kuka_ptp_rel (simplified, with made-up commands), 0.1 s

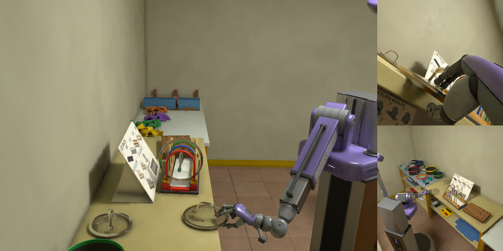R joints -20 53 112 -108 -78 130, 657 3 850, 57 -66 -50, 32 -37 87, 36, tips 15 22 122, 24 73 123, 6 73 123, -9 31 79, -18 32 70. Torso joints 707. Base. Camera 1444 1068 1659, -48 -83 -29, -87 49 2

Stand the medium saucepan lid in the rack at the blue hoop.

GRIP(30.2)
SET_thumb({thumb_x 0.0, thumb_y 4.0, thumb_z -1.0})
SET_index({index_x 0.0, index_y -8.0, index_z -1.0})
SET_middle({middle_x 0.0, middle_y -2.9, middle_z 0.6})
